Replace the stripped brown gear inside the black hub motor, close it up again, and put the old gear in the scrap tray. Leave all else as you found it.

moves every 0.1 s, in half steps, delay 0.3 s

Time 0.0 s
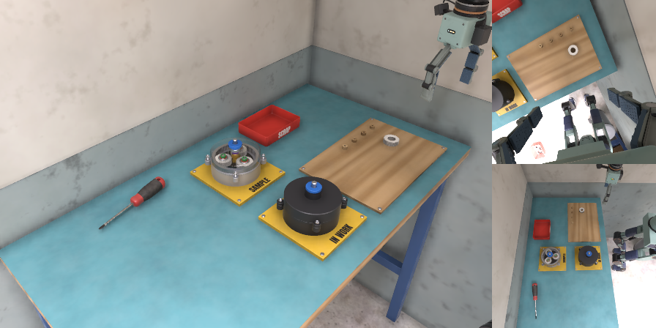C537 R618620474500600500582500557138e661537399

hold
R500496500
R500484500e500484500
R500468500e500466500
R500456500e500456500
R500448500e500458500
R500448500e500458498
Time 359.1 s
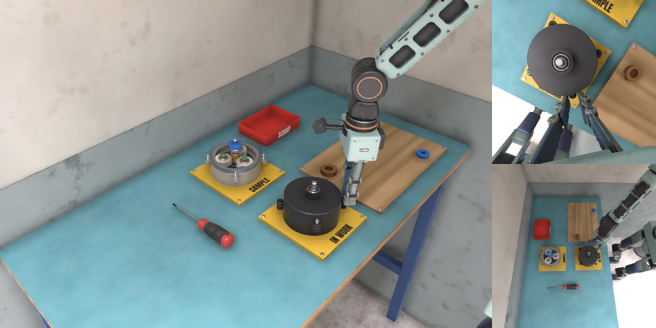C537 R558661430500600500498500600022e615525414

R512460536500518500500
R521470562500532500500
R527482584498544500500
R533490598498550500500
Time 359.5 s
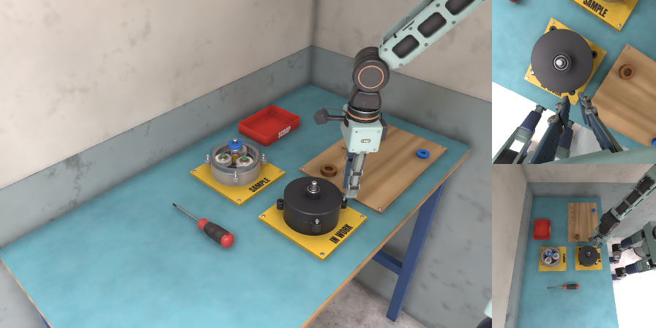C537 R558653432500600500501500600022e619522412

R535498606500552500500
R535502604502552500500
R535506604502552500500
R535508604502552500500
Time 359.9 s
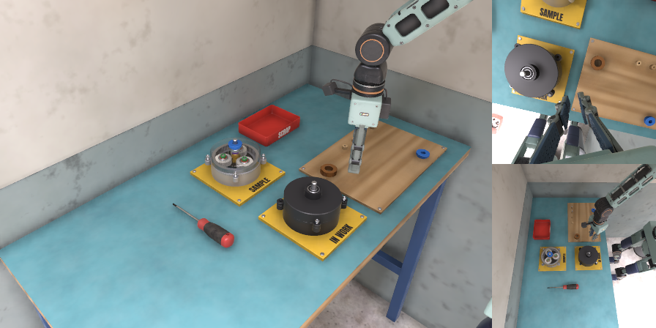C537 R565650451500600499534501594022e623524416

R535514604502554500500e504536544
R533518604502554500500
R535522604502552500500
R533524604502552500500
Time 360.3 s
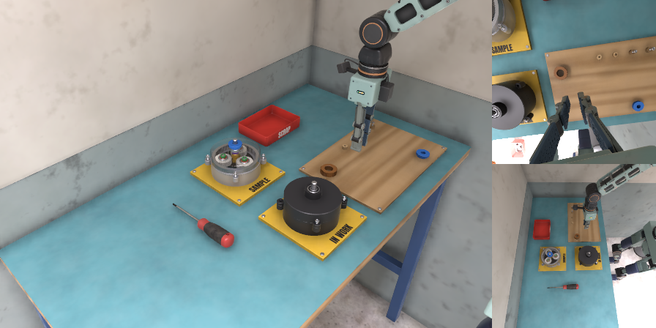C537 R572651473500600499568501573022e623531425

R533528602502552500500
R531532598502548500500
R531534594502548500500
R529534586502542500500
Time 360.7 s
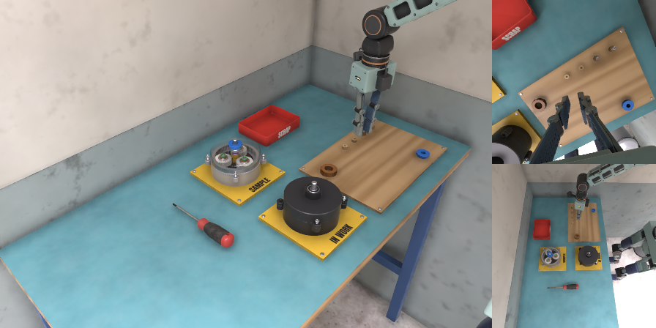C537 R580656496500600499591500541022e622543435

R523526566502532500500
R512516540502520500500
R504506518502510500500
R500502506
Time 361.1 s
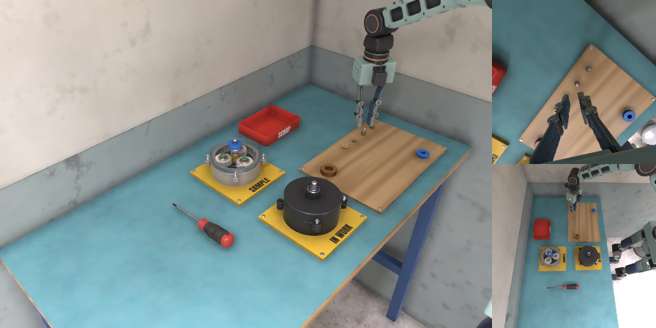C537 R586663515500600499600500509022e620557444

R500502500502500500500
hold
hold
hold
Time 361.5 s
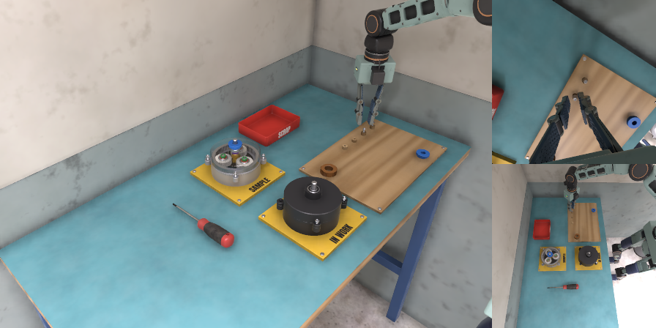C537 R587665519500600499600500502022e620560445

hold
R500504500
R500508500
R500516500
R500522500
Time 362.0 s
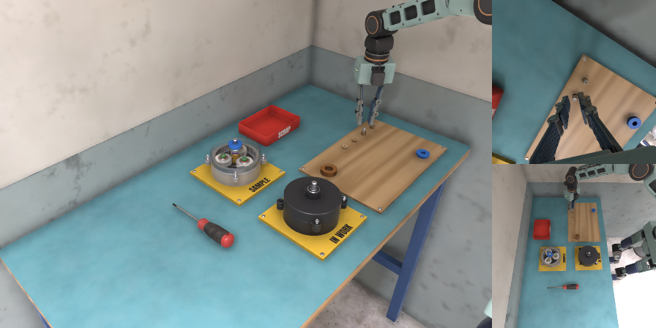C537 R587665519500600500600500502022e620559445

R500518500
R500510500
R500506500
hold
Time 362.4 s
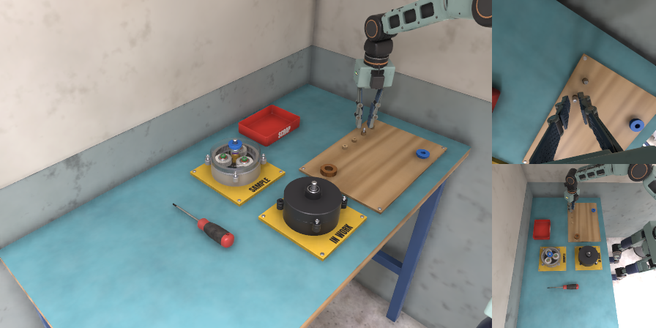C537 R587669519500600500600500502022e620561446

hold
R500498500500500500478
hold
hold
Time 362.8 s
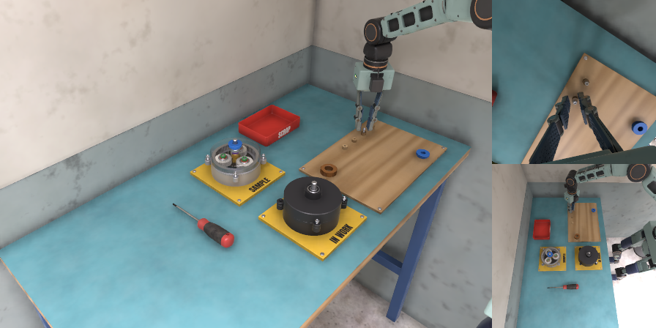C537 R587670519500600500600500502022e620562446

hold
hold
hold
hold
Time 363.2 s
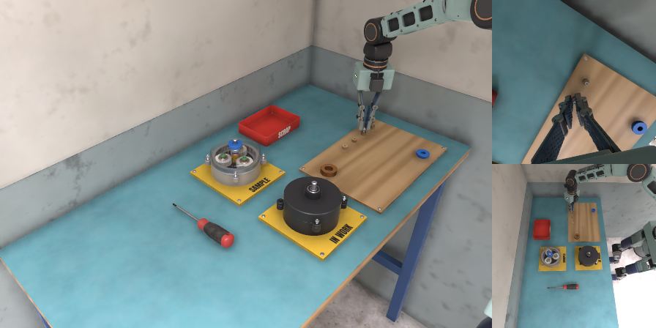C537 R587670519500600500600500502008e620562446

hold
R500494500
R500488500
R500476500
R498466498
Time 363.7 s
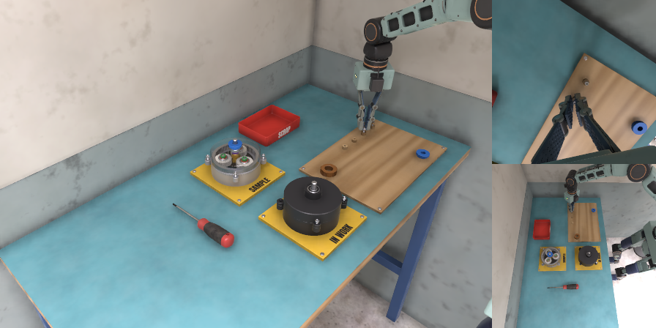C537 R587670519500600500600500502008e620561446

R490460486
R478462468e502462480
R462464446
R447466428
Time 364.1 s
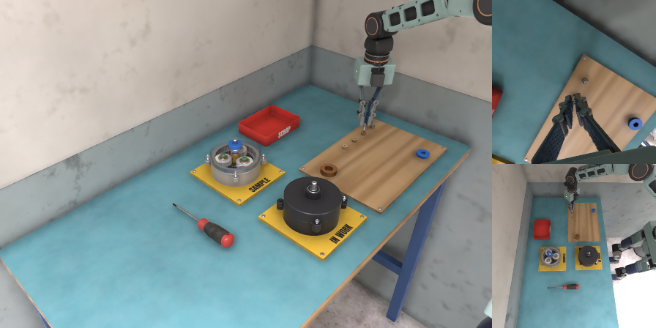C537 R587664518500600500600500502008e620557444

R439470417
R437474413
R435478411
R435482413
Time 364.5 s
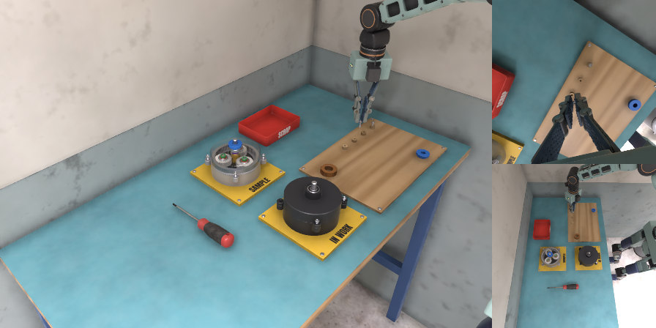C537 R578656506500600501600500502008e617545436

R435488413
R435490413e478474464
R435492411
R435490413
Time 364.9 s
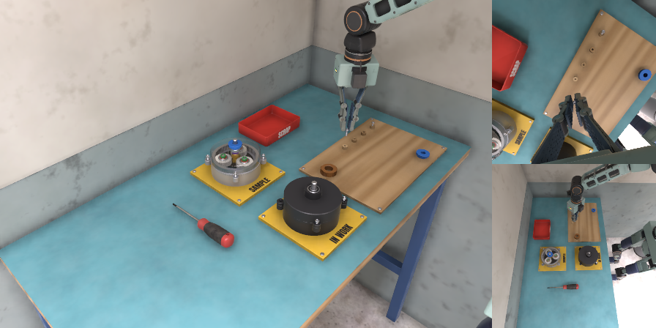C537 R564651486500600501600500502008e611536426

R433492411
R435496415
R443506423
R451516434
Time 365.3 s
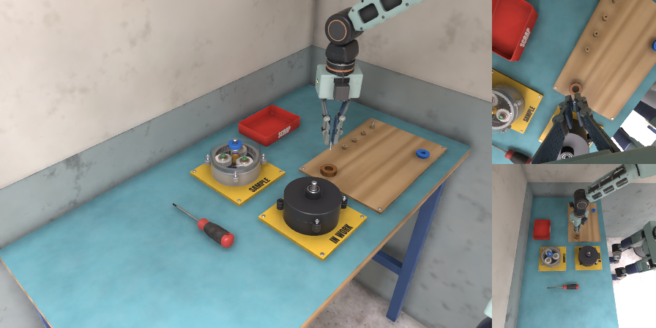C537 R549649467500600501600500502008e605531418

R470524458
R486526480
R496516494
hold
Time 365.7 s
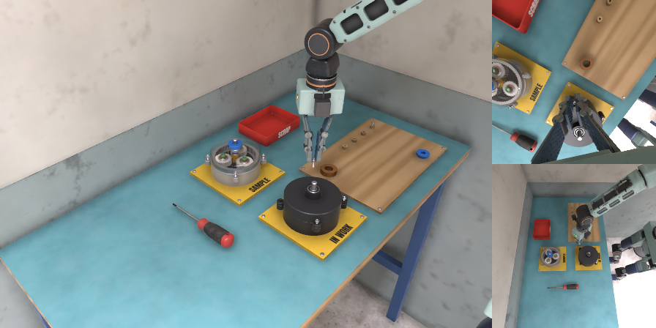C537 R538651451501600500600499502008e598531413

hold
hold
hold
hold
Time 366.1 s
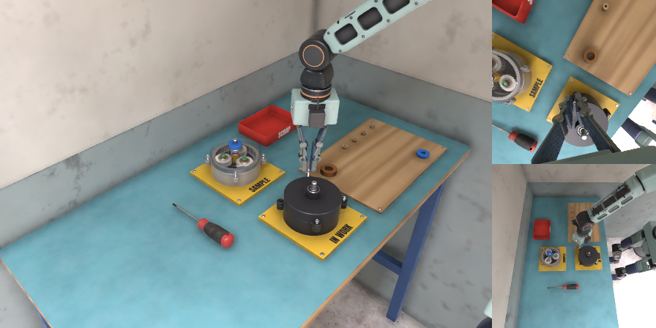C537 R537654450500600500600500502008e597532413

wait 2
R500502502
hold
R500504502
R500508500
R502512500
R502512500
